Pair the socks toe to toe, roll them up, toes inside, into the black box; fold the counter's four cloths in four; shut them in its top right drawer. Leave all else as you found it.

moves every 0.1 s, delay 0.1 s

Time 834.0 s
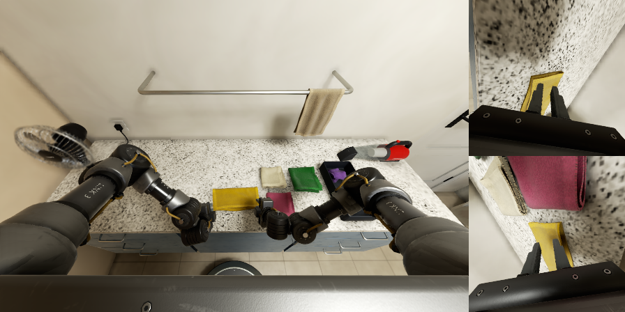C550 R530678325483574565499566425024e602602304 L474679321510572569487432573016e422591316 E500550

R499488501493490497500 L481483503494502499500
R498490502495487495500 L478482504495502499500e486460510
R496493503495485494500 L476483505496501499500e469469501
R494495504495484493500 L474483507496500499500e454479492
R493495505495484492500 L474483507496500499500e450484486
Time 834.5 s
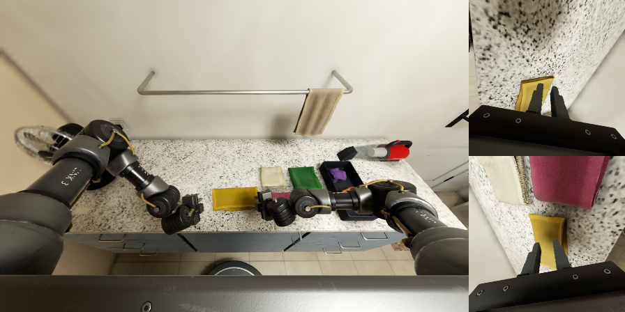C550 R528673326476582552521557421024e614603296 L462670322513578561488440579016e411573321 E500550

R494496504495484492500 L475482506497501499500e450485482
R495495504495484492500 L476481506497501499500e450486478
R496495504495484493500 L477481506496501499500e452487475
R496495504495484493500 L477482506496501499500e456487474
R495495504496484493500 L476483506497501500500e462489474
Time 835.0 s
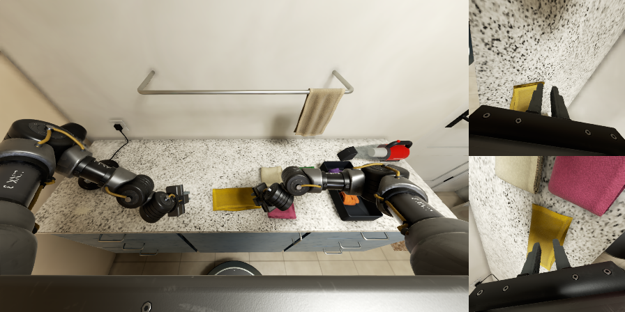C550 R526670328474589538550546427024e608596305 L449660326515582556488446583016e386565310 E500550

R495495504496485493500 L477484505497501500500e468490475
R495495503496486493500 L478485505497500499500e472488477
R496495503496487494500 L479485505497500499500e476489477
R497496503496488494500 L481486505497500500500e479493479
R497496503497488494500 L483487504497500500500e481494481
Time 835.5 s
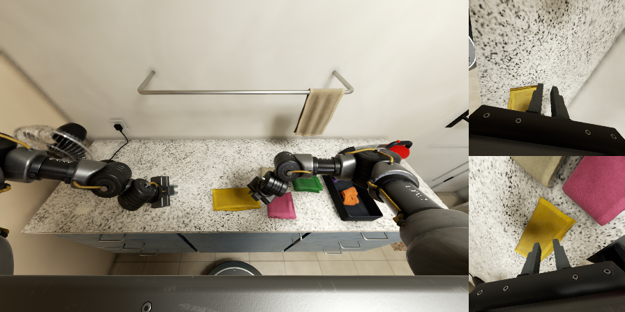C550 R524667330476594525573534441024e601588313 L437651328517584551488450586016e369559297 E500550

R497496503497489495500 L484488504497501500500e484494482
R497496503497490496500 L484489504498501500500e486492484
R498497502498492496500 L486491503498500500500
R499498501499495498500 L493495501
hold
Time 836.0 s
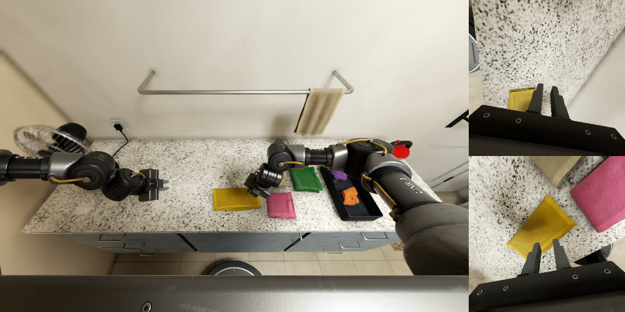C550 R522666332481597517585525454024e595583318 L429646330517587547489454588016e361555288 E500550

hold
hold
Re500505498 L500500500
R499500500e500514494
Re500519491
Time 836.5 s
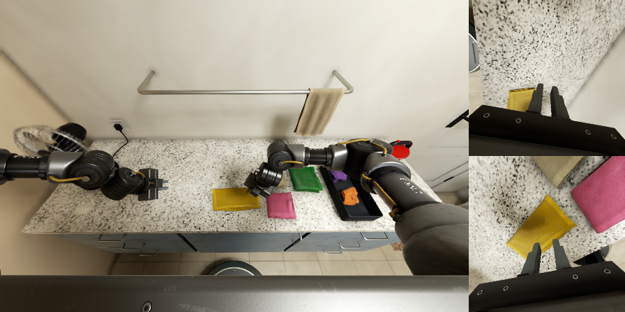C550 R522665332481597516585525454024e595583317 L429645330517587547489454588016e361554288 E500550

Re500522489
R500500500500500500526e499522489
R496502501501497499500e492516494
R489505503502493497500
R483506504502491496500
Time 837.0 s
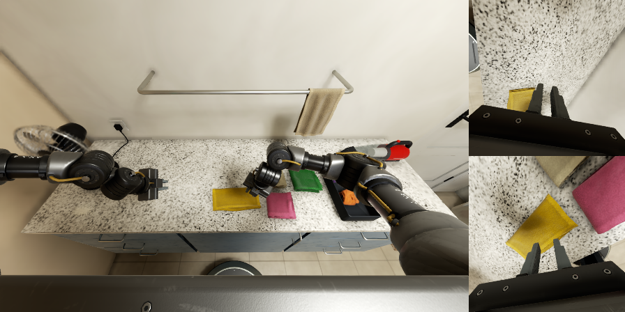C550 R520666332481597516587524457034e594594313 L429645330517587547489454588016e361554288 E500550

R481506504502490495500
R481506505503489495500
R480507505503488495500
R479508505503487494500
R477508506503486494500
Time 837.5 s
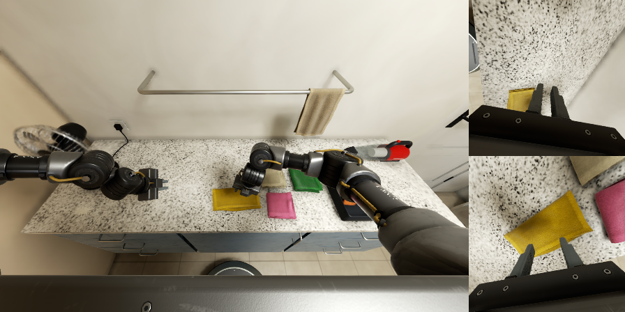C550 R510670334487598517596517476050e581594316 L429645330517587547489454588016e361554288 E500550

R475509506503485494500
R473509507504485494500
R473510506503487494500
R473512504502490494500
R473514501502494494500
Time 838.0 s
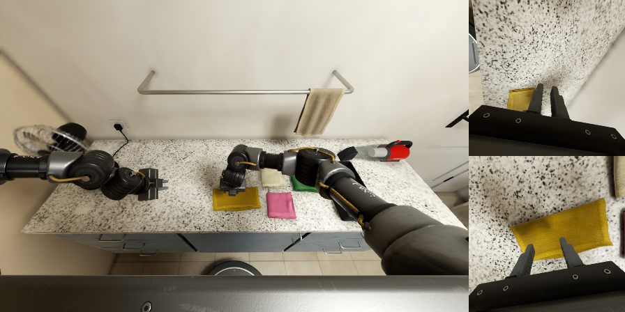C550 R497675338493598519600507502050e562592317 L429645330517587547489454588016e361554288 E500550

R473516499502499495500
R473517498501501496500
R475515499500501496500
R478515499500501497500
R482516499501501497500
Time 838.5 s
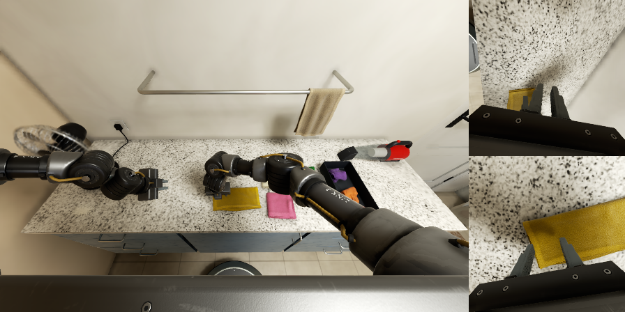C550 R483684337502598520600497505050e540594312 L429645330517587547489454588016e361554288 E500550

R488518499
R493520499
R498515500
R500506500
hold
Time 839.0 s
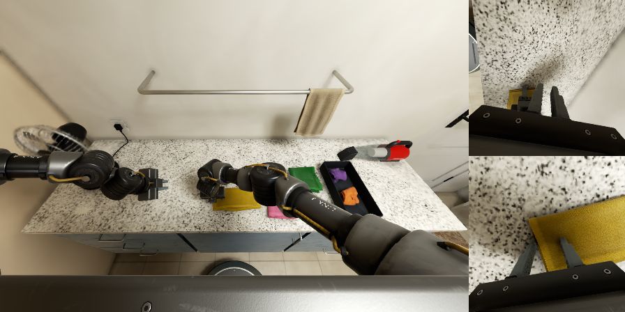C550 R478692337504598521600495504051e527596305 L429645330517587547489454588016e361554288 E500550

hold
hold
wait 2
R502500500500500500492
R503500500
R504501500
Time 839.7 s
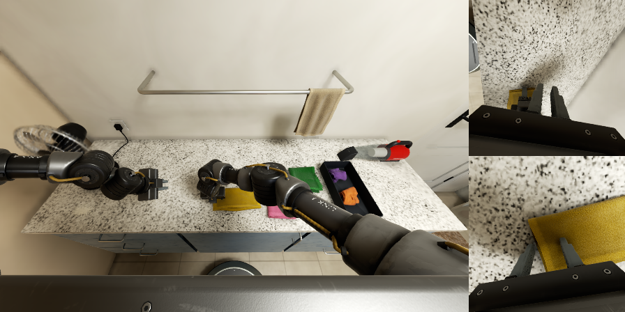C550 R479692337504598521600495504047e528597305 L429645330517587547489454588016e361554288 E500550

R504501500500500500492
R505501500
R505500500500500501492
R506501501
R505501501500500500492
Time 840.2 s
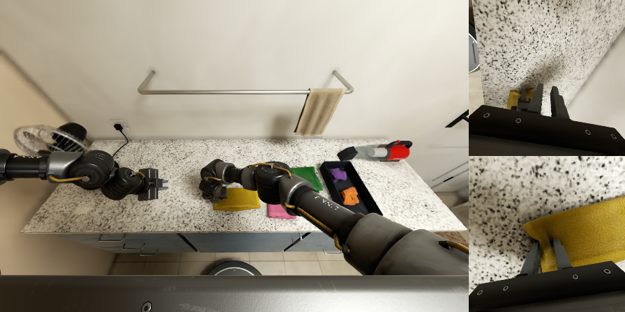C550 R481692337504598521600495504026e531597306 L429645330517587547489454588016e361554288 E500550

R505501500
R504501500500500500492
hold
R501501500499500500495
hold
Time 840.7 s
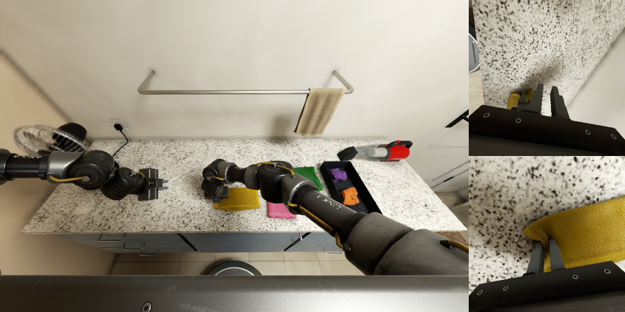C550 R483692337504598521600495504009e533597307 L429645330517587547489454588016e361554288 E500550

R500501500500500500497
R501500500
R504496501500500502497
R508491501500500503500
R510487502500499503497
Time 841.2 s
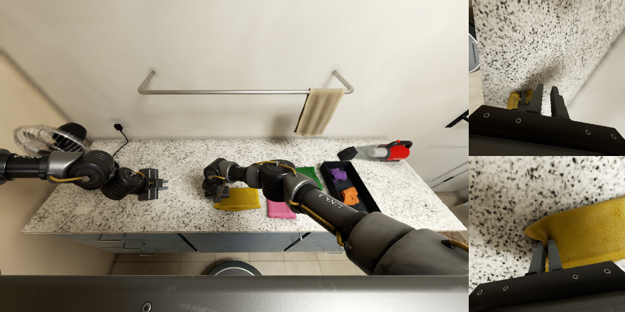C550 R484691338502598521600497504007e535597308 L429646330517587547489454588016e362554288 E500550

R511486502500499503500
R512486501500499504500
R513486500500499505500
R514486501499499506500
R515487501499499507500
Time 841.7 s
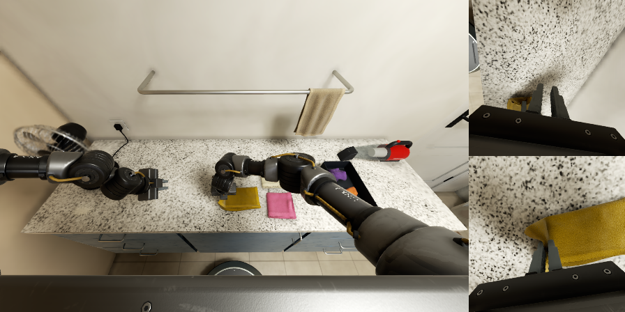C550 R490683338495598521600504506007e549595314 L429645330517587547489454588016e361554288 E500550

R517487501499498508500
R518487500499498508500
R520487500498498509500
R521489500497498509500
R522491501497498510500
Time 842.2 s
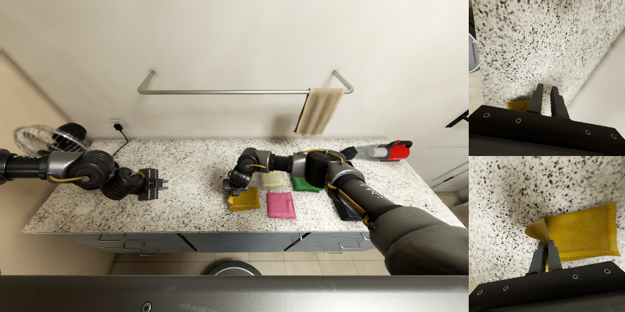C550 R499677338480596518598519509007e570594317 L429645330517587547489454588016e361554288 E500550

R522493501497498510500
R522500501497498512500
R521506501497498513500
R520509500497498514500
R519509501497498513497
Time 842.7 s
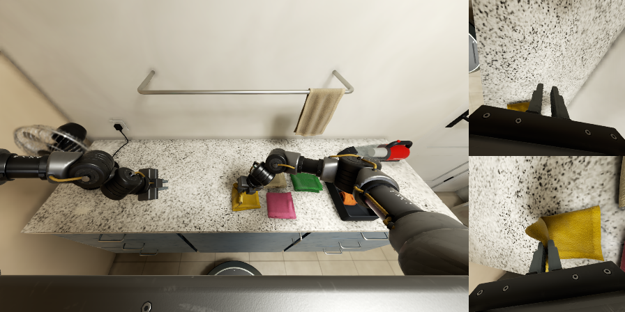C550 R510676339460591512592539511006e593596312 L429645330517587547489454588016e361554288 E500550

R519510501498498512500
R517511501498498511500
R516512501498499510500
R514510501498499510500
R513510500498499509500
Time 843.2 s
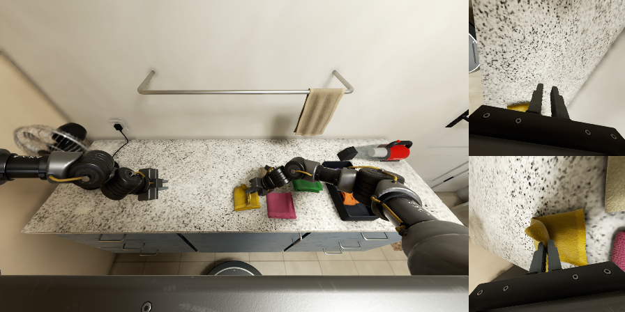C550 R520682340442581507582557511006e606600303 L429645330517587547489454588016e361554288 E500550

R513510500499499508500
R511510500499499508500
R510509501500500507500
R507506500500500504500
hold
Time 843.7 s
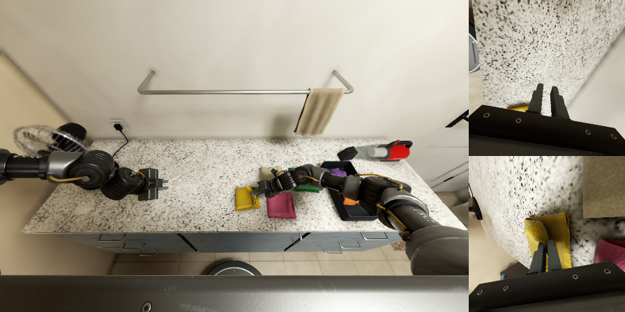C550 R526687340432573505573568511006e610603298 L429645330517587547489454588016e361554288 E500550

hold
hold
R501501498
R503502497
R505502497
R504502497
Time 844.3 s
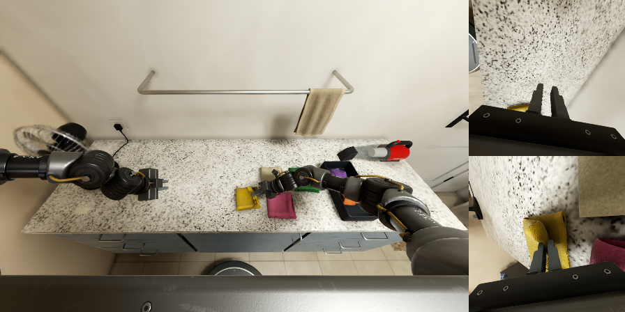C550 R527687339431573505573568511006e611604297 L429645330517587547489454588016e361554288 E500550

R502502498
hold
R500500500
hold
R500499500500500500520
R501499500
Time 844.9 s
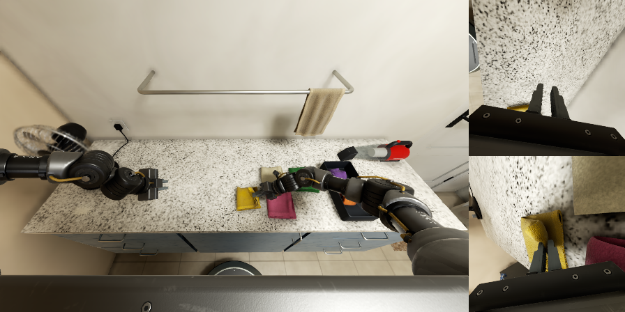C550 R528688339431573505573568511006e612604297 L429645330517587547489454588016e361554288 E500550

R501498500
R501497500
hold
hold
R500499499
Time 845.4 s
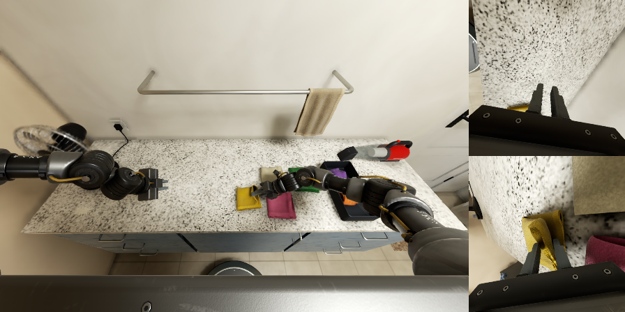C550 R528687339431573505573568511026e613603297 L429645330517587547489454588016e361554288 E500550

hold
hold
R504496500
R509491499
R512488499
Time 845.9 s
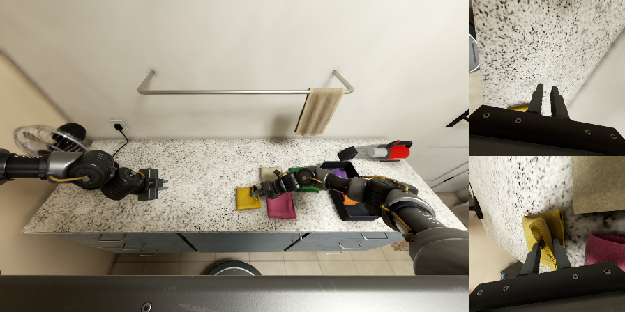C550 R529686339431573505573568511026e613603297 L429645330517587547489454588016e361554288 E500550

R512487499
R513485500
R513483500500500499500
R513482500499500495500
R511480501499501492500
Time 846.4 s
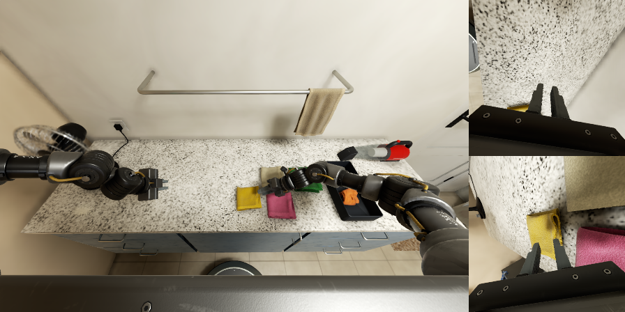C550 R536678338433574505574567511026e620598295 L429645330517587547489454588016e361554288 E500550

R509479502499501490500
R508480501499501490500
R508482501499500491500
R507484501499500492500e500482511
R506485501499501492500
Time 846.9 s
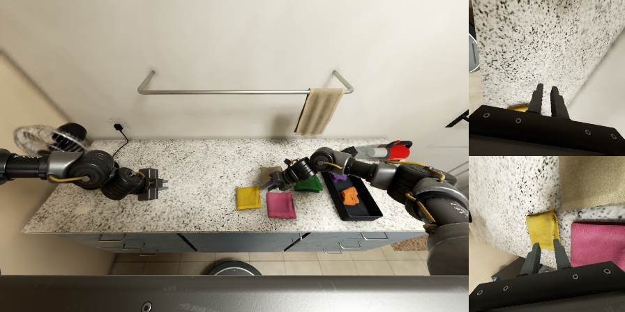C550 R541667339446584505584554509026e624589299 L429645330517587547489454588016e361554288 E500550

R506487501499501493500
R503492500
R501497500
hold
hold
R511500496500503500508
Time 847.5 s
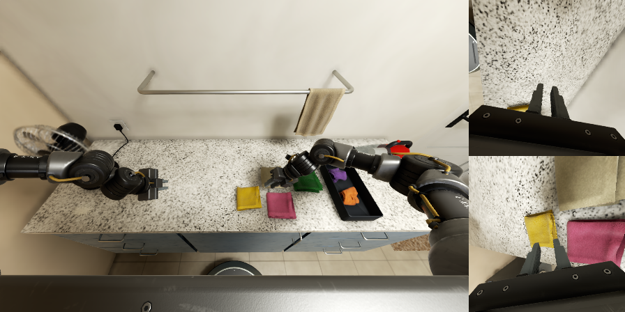C550 R542663339452588504588547508026e623583302 L429645330517587547489454588016e361554288 E500550

R521500491501506500500
R527500489501508501500
R528499489501509501500
R528499488501509501500
R528500489502509501500
